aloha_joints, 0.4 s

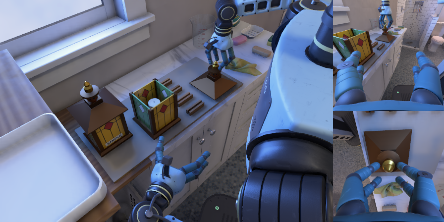R joints 95 110 -108 132 80 -82 50, 291 -414 125, 0 0 -100, 89 -46 0, 34, tips 19 -25 131, 19 25 131, -19 24 131, -19 -24 131. L joints -26 4 6 131 -97 96 -166, 274 54 151, -1 -97 -24, -100 1 0, 112, tips 19 66 131, 19 -66 131, -19 -66 131, -19 66 131. Torso joints 791. Base. Camera 152 367 700, 30 -59 -74, -92 -40 -6
[-0.460, 0.066, 0.097, 2.289, -1.689, 1.668, -2.895, 1.00, 0.019, 0.066, 0.131, 0.019, -0.066, 0.131, -0.019, -0.066, 0.131, -0.019, 0.066, 0.131, 1.663, 1.918, -1.880, 2.297, 1.397, -1.428, 0.879, 0.31, 0.019, -0.025, 0.131, 0.019, 0.025, 0.131, -0.019, 0.024, 0.131, -0.019, -0.024, 0.131, 0.791, 0.000, 0.000, 0.000]

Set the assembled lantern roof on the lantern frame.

[-0.459, 0.067, 0.097, 2.290, -1.688, 1.669, -2.893, 1.00, 0.019, 0.066, 0.131, 0.019, -0.066, 0.131, -0.019, -0.066, 0.131, -0.019, 0.066, 0.131, 1.640, 1.841, -1.854, 2.242, 1.420, -1.416, -0.153, 0.31, 0.019, -0.026, 0.131, 0.019, 0.026, 0.131, -0.019, 0.024, 0.131, -0.019, -0.024, 0.131, 0.791, 0.000, 0.000, 0.000]
